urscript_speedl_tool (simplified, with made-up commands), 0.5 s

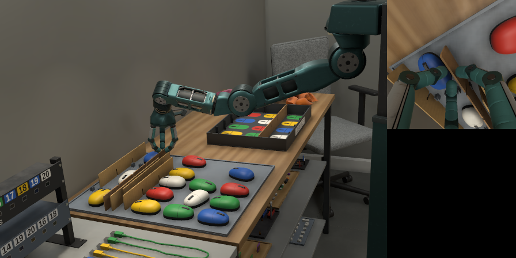R -159 640 1685, -9 99 4, 10 5 -99, 17, tips 0 -16 152, 14 8 152, -15 8 152. Base. Camera 701, -2 32 95, 100 7 0

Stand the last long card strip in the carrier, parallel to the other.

speedl(in_tool([0.001, 0.001, 0.011, 0.00, 0.00, 0.00]), a=5)
rq_move(226)
set_thumb([0.000, 0.000, 0.000])
set_index([0.000, 0.000, 0.000])
set_middle([0.000, 0.000, 0.000])
set_base([0.000, 0.000, 0.000])
